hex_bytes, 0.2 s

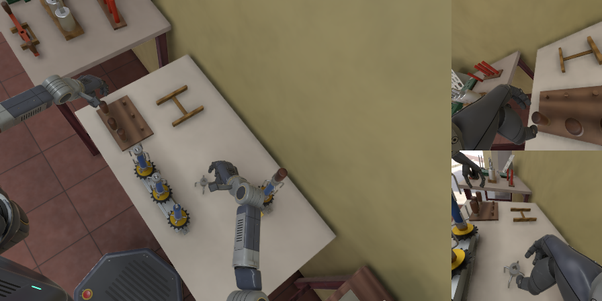R 61 1101 351, -42 91 -2, -4 0 100, 25, tips 15 19 124, 15 74 125, 7 44 74, -10 40 66, -22 39 60. L -359 1078 638, 0 100 0, -36 0 -93, 42, tips 15 -19 124, 24 -75 125, 7 -75 125, -10 -40 66, -21 -39 59. Base. Camera 1946, 9 92 38, 99 -10 0

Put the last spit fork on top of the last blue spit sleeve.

82A7FA8D5800800800BC780080080080080080080080080080080080080080080080080080080080080091A800800800800800800800800800800800800800800800800800800
